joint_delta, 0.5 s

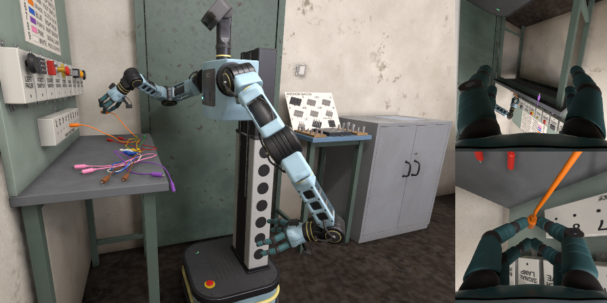R joints 53 57 -47 122 28 -102 -14, 540 -323 993, 63 -42 -66, 57 82 2, 8, tips 19 -10 130, 19 14 131, -19 5 128, -19 -5 128. L joints -14 49 -118 41 67 98 -97, 3 365 605, 64 -67 -39, 68 72 -12, 112, tips 19 66 131, 19 -66 131, -19 -66 131, -19 66 131. Torso joints 643. Base. Camera 420 1070 1101, -34 -91 -24, -94 34 2

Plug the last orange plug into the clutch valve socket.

R536595607452742720174492t500517491i500471484m500480488r500520488 L500501500501500499500500t500500500r500500500 B500500500
